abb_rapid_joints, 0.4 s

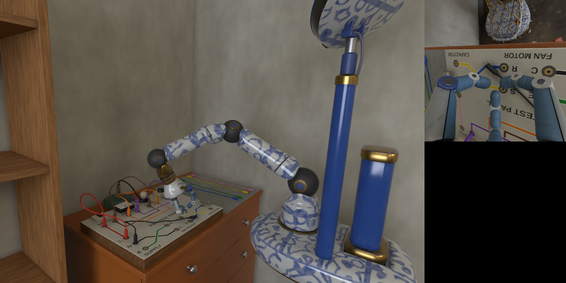R joints -4 57 55 79 -45 96 5, 451 216 981, -25 -39 -89, 47 75 -46, 18, tips 0 -17 132, 15 9 133, -15 9 132. Torso joints 572. Base. Camera -158 940 1439, 55 -81 -18, -82 -57 4
MoveAbsJ [-3.7,56.7,55.0,79.0,-44.7,96.1,4.9], vmax, fine, tool0;
g_MoveTo 17.9;
Set_thumb [0.0,-17.0,132.4];
Set_index [14.6,8.6,132.8];
Set_middle [-14.6,8.6,132.4];
Set_torso [571.8];
Set_base [0.0,0.0,0.0];

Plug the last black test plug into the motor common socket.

MoveAbsJ [-1.7,57.1,53.8,84.2,-44.5,91.8,8.0], vmax, fine, tool0;
g_MoveTo 18.2;
Set_thumb [0.0,-16.7,132.6];
Set_index [15.3,8.5,132.9];
Set_middle [-15.3,8.9,132.4];
Set_base [0.1,-0.1,0.0];
